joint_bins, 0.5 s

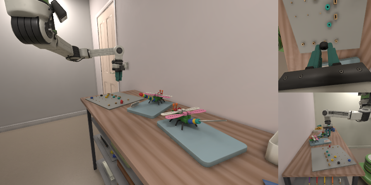R joints -54 78 83 85 -74 -98 58, 846 109 195, 0 8 -100, 100 6 0, 20. Torso joints 517. Base. Camera 214 -723 325, 70 67 -23, 69 -73 -1

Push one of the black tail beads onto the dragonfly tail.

128 128 128 128 128 128 128 35 128 105 38 78
